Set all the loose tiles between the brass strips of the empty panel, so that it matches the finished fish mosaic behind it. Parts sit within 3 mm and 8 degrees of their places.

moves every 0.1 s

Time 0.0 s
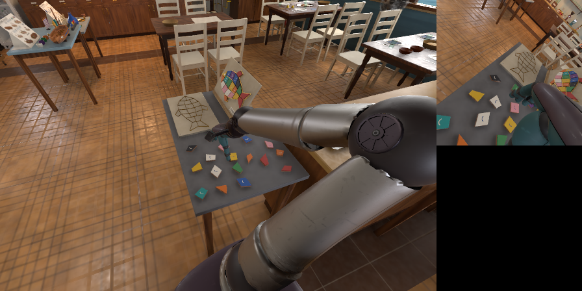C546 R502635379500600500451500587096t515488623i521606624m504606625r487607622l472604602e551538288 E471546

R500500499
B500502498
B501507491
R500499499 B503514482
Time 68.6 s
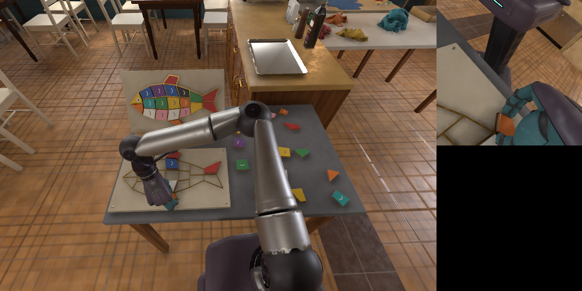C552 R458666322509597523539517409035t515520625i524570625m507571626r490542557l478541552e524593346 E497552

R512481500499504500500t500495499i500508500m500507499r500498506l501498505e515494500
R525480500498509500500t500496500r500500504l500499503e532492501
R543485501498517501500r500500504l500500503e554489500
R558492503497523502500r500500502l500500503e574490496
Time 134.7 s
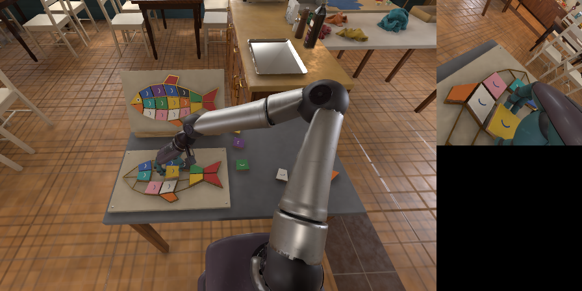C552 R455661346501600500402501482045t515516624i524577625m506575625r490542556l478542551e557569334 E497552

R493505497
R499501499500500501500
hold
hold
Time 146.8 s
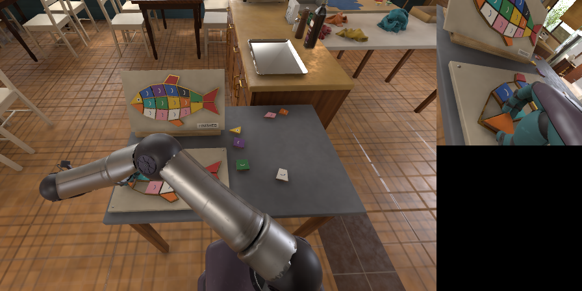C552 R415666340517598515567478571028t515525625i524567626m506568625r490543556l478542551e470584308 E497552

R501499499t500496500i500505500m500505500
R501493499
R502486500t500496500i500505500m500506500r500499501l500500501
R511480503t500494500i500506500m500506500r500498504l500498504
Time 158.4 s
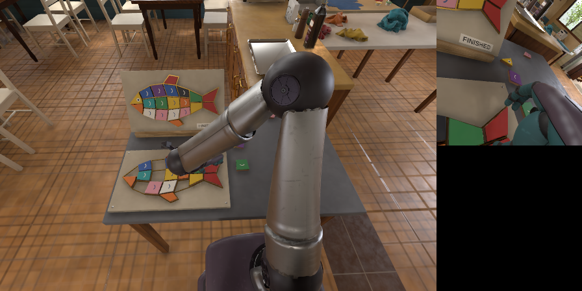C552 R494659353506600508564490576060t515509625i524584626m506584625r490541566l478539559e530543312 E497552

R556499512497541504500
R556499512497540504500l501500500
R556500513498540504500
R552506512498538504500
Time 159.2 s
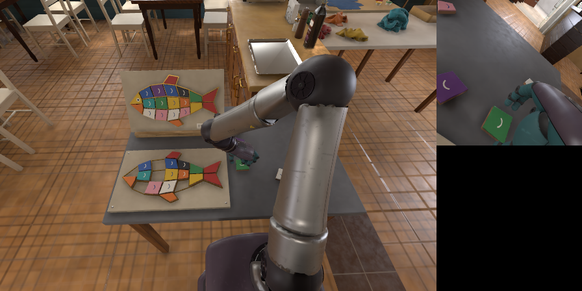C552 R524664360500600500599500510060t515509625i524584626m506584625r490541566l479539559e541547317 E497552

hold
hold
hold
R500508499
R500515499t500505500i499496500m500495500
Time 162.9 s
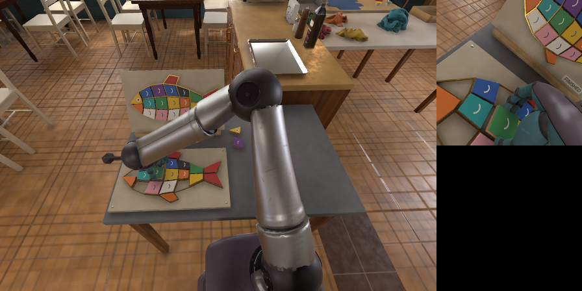C552 R440662346500599486496514599045t515516625i523575626m506576625r490542556l478541551e518557324 E497552

R501507501500500497500
R501510501
R501510501t501511499i500495499m500495499r500501500
R501507500t500504500i500498500m500498500
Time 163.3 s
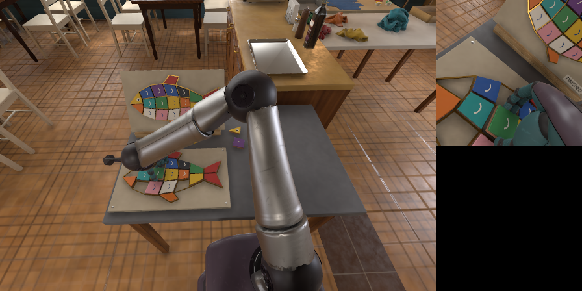C552 R441665347503599486496514599045t515515625i524575626m506576626r490542556l478541551e516559326 E497552

R501504499t500499500i500501500m500501500r500499500
R500501499500500500500t500497500i500503500m500503500r500499500
R501498499t500495500i500505500m500505500
R501492499t500495500i500507500m500505500r500500503l500500503
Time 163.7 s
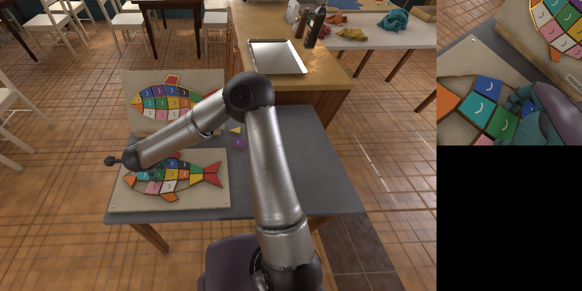C552 R440666347503599486496514599052t515512625i524578626m507579626r490542556l478541551e515560326 E497552

R503486500t500502500i500499500m500499500r500499510l501498508
R511481502t500509499i500494499m500495499r500499508
R523480506500501500500t500505500i500496500m500496500r500499506
R540484513501503500500t500503500i500498500m500498500
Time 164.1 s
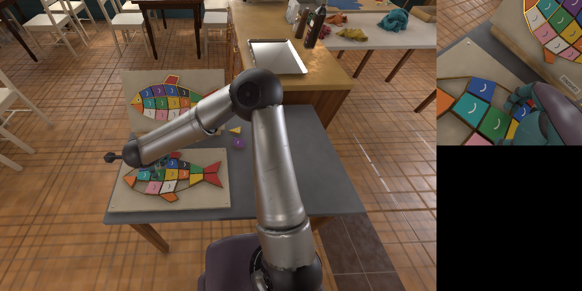C552 R443661348503599486496514599045t515516624i524576625m507577625r490540565l479539559e519556324 E497552

R554491518502504501500i500501500l500500501
R567497524502504500500
R573499527502504500500
R575499530502504500500
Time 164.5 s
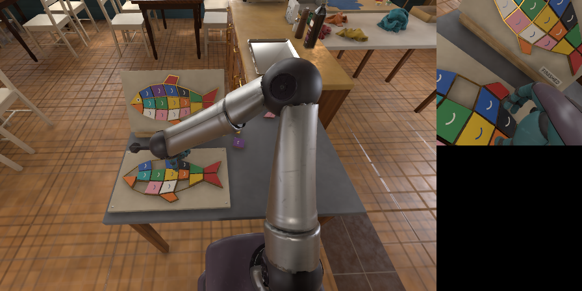C552 R460659354502599488500512599045t515516625i524577625m507577626r490540566l479539560e533549320 E497552

R574499532502505500500
R573499534502505500500
R573499537502505500500
R572499539502504500500
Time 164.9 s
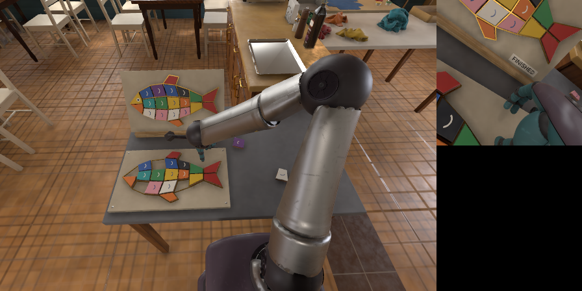C552 R488659367501599490506510599045t515516625i524577625m507577626r490540566l479539560e547545314 E497552

R571500540502504500500e535501492
R569500542503504500500e534505496
R568500544503505501500
R566499547503505501500
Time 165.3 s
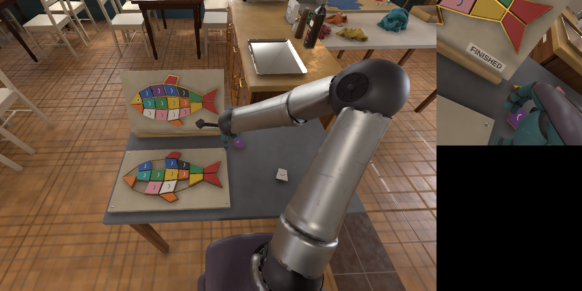C552 R511659382500600492511507599045t515516625i524577625m507577626r490540566l479539560e558547312 E497552

R565499549502505500500
R563499550502505500500
R562499551503505500500
R561499553503505500500
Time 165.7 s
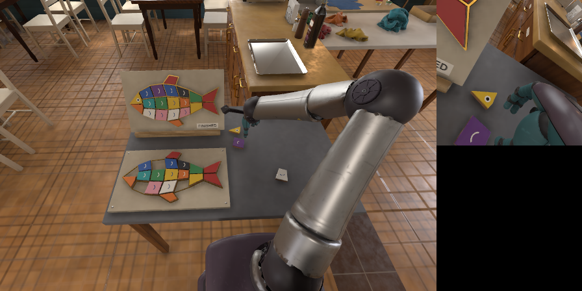C552 R531659397500600494516506598045t515517625i524577625m507577626r490540566l479539560e568552314 E497552

R559499555503504499500
R557499557503504499500
R555500557503504500500
R550506555503505500500
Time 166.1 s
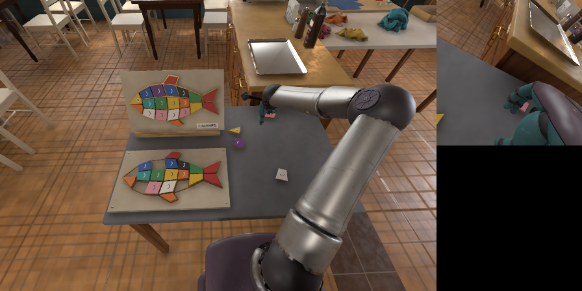C552 R550659417500600497521503598045t515517625i524577625m507577626r490540566l479539560e577564320 E497552

R544513551
R533518540502503499500
R522517528
R511511514
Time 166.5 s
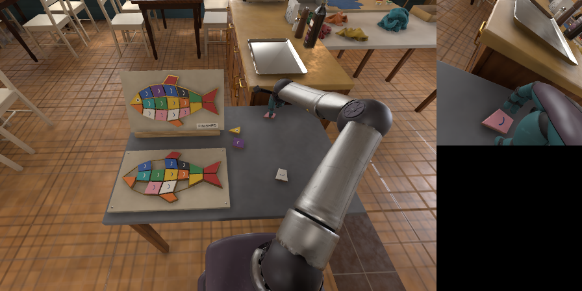C552 R565664433500600499525501597045t515517625i524577625m507577626r490540566l479539560e580578328 E497552

R504505506501501500500
R500501501
hold
hold
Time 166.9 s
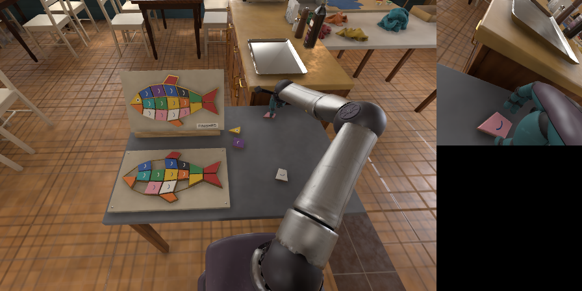C552 R567666436500600499526501596045t515517625i524577625m507577626r490540566l479539560e580580329 E497552

hold
hold
R499499499
R498498499
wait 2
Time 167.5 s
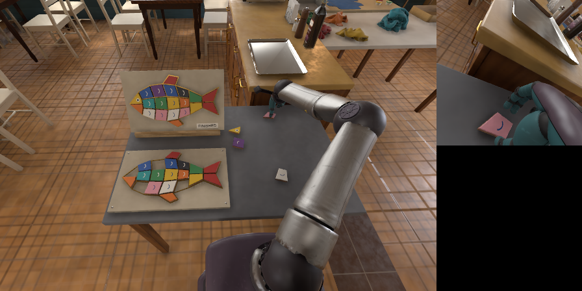C552 R567666436500600500526500596045t515517625i524577625m507577626r490540566l479539560e580579329 E497552

hold
hold
R500509498
R500516498501499500500t500505500i500495500m500495500
R500518498
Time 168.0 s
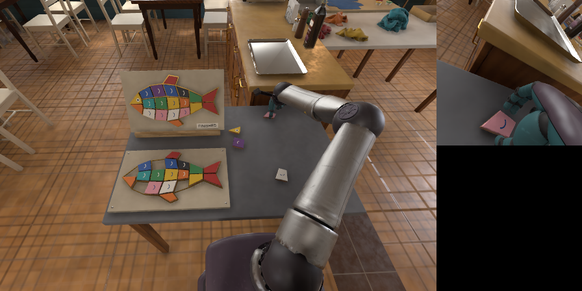C552 R567669436500600500526500597040t515519625i524574625m507574626r490540566l479539560e580580329 E497552

R500511499t500505500i500495500m500495500
Rt500505500i500495500m500494500
R500501499t500504500i500495500m500495500
Rt500499500i500500499m500497500
Rt500505499i499498499m500498499r500500499l500500499
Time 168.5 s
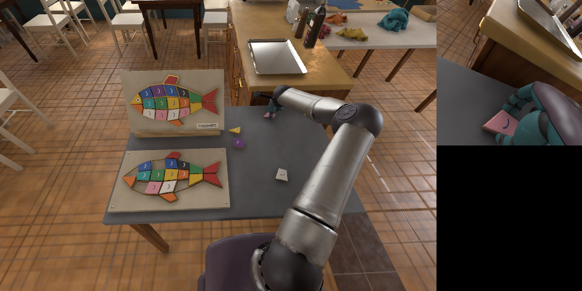C552 R567671436500600500525500597034t515521625i524571625m507569626r490540566l479539560e580582330 E497552

Rt501511498i499495499m500496498r500500497l500500497
R500499499t501515497i499493499m499495498l501500497
R500493499r500500497
R499486498t501514497m500494498r500500497l501501498
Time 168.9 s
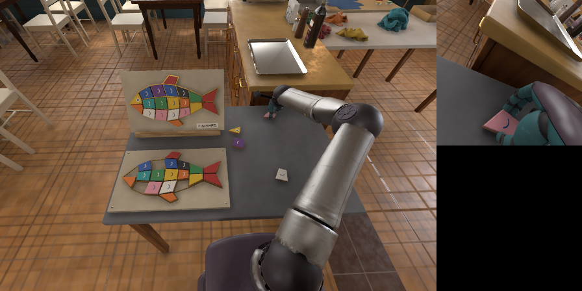C552 R567670436500600500525500597031t515523624i523570625m506569625r490540563l479539557e580581330 E497552

R492479492501499499500i500493499r500500497l500500498
R483475483501498499500r500500497l500500498
R470472470502496499500r500500497l500500498
R460473459502494500500
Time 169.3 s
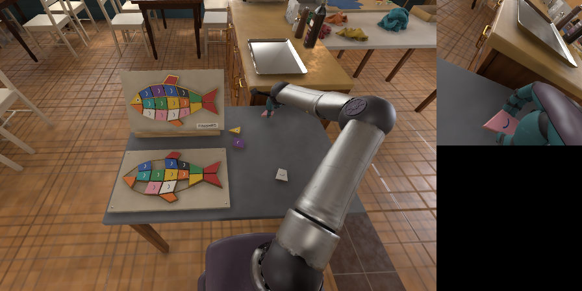C552 R562664431501600501524498597031t515523624i524570626m507569625r490540560l479540554e579574326 E497552

R451481450503493500500r500501498l500501498
R446491445503492499500
R443498443503492499500
R443500442503491500500r500501498l500501499
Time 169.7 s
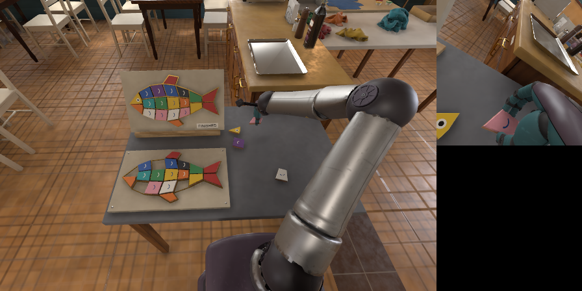C552 R542659412502600506514494599031t515523624i524570626m507569625r490541558l478541552e572558317 E497552

R443500441502491500500
R444500441502492500500
R442500442503492500500m499494498r499502499
R443500442503492500500
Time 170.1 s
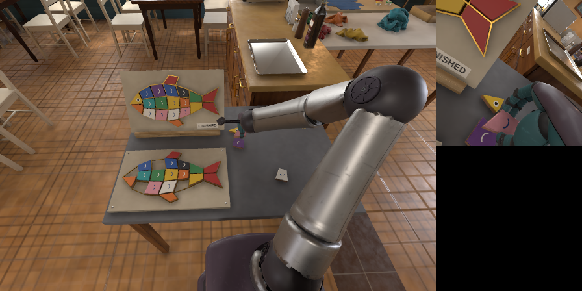C552 R523659392501599510504490599031t515523624i524570626m506569625r490542556l478542551e564548311 E497552

R443500442503491501500e488491493
R444500442503492501500e488494497
R444500442503492501500e486496501
R443499443503492500500e480497505
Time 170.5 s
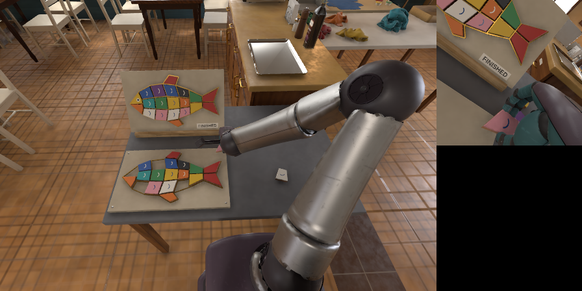C552 R503659373499599514494486599031t515523624i524570626m506569625r490543556l478542551e560545310 E497552

R443499443503491500500
R444500442503491500500
R444500442503491501500
R445500442503492501500e462506517
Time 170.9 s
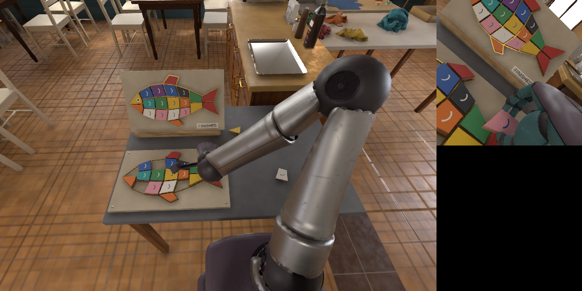C552 R484659353497598518484482597031t515523624i524570626m506569625r490543556l478542551e550545313 E497552

R448500446503492501500e460509518
R453501451503493500500e459511517
R464505462502494500500
R475510473
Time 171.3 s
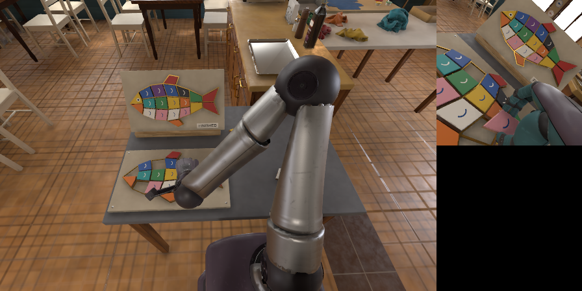C552 R469659339496598521477479595031t515523624i524570626m506569625r490543556l478542551e537548319 E497552

R487509485500498501500
hold
hold
hold
hold
